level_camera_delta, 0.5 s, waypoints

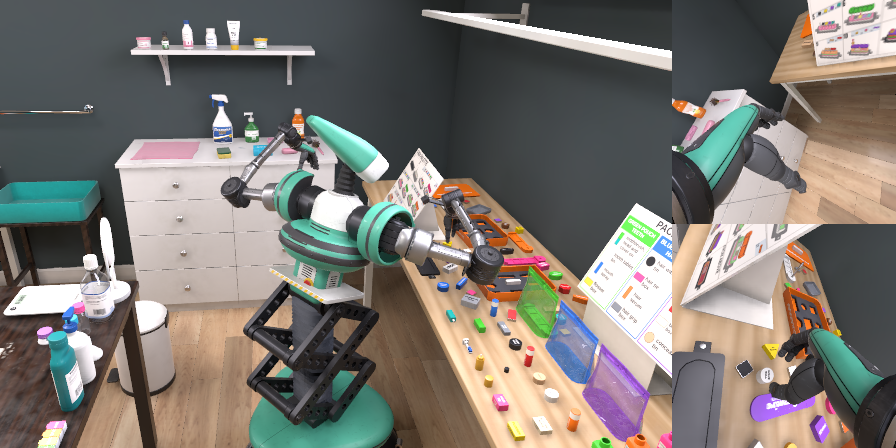R 450 877 1816, 2 100 -1, 38 0 93, 43, tips 15 17 125, 24 75 125, 6 76 126, -10 41 66, -22 39 59. L -108 746 2177, 1 100 0, -62 1 -78, 96, tips 15 12 123, 21 -106 124, 4 -106 125, -13 -107 122, -28 -104 102. Base. Camera 953, 1 42 91, 100 -2 0

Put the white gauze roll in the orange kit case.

R500565497500501502499t500500500i501501500m500500500r500500499l500500500 L500500500
